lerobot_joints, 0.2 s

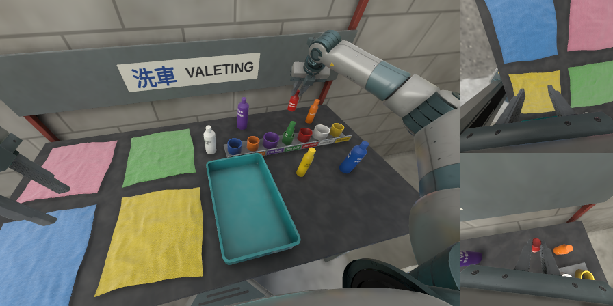R joints 80 52 -69 84 -120 81 -133, 785 -463 165, 48 -15 -86, -30 -95 0, 21. L joints 139 71 -122 139 -66 82 -26, 373 310 228, 0 -14 -99, 100 1 0, 61. Torso joints 651. Base. Head -12 48. Camera 133 -16 574, 65 -14 -75, -21 -98 0
{"right_j1.pos": 79.7, "right_j2.pos": 52.4, "right_j3.pos": -69.2, "right_j4.pos": 84.1, "right_j5.pos": -119.9, "right_j6.pos": 80.6, "right_j7.pos": -132.9, "right_grip.pos": 16, "left_j1.pos": 138.9, "left_j2.pos": 70.9, "left_j3.pos": -121.8, "left_j4.pos": 139.3, "left_j5.pos": -65.7, "left_j6.pos": 81.5, "left_j7.pos": -26.1, "left_grip.pos": 48, "t1.pos": 650.7, "forward.pos": 0.0, "left.pos": 0.0, "turn_left.pos": 0.0, "pan.pos": -12.0, "tilt.pos": 47.9}

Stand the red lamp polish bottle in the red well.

{"right_j1.pos": 79.4, "right_j2.pos": 58.5, "right_j3.pos": -68.3, "right_j4.pos": 95.1, "right_j5.pos": -118.1, "right_j6.pos": 83.9, "right_j7.pos": -128.8, "right_grip.pos": 12, "left_j1.pos": 138.9, "left_j2.pos": 70.9, "left_j3.pos": -121.7, "left_j4.pos": 139.3, "left_j5.pos": -65.7, "left_j6.pos": 81.5, "left_j7.pos": -26.1, "left_grip.pos": 48, "t1.pos": 650.7, "forward.pos": -0.1, "left.pos": 0.1, "turn_left.pos": 0.0, "pan.pos": -12.0, "tilt.pos": 47.9}
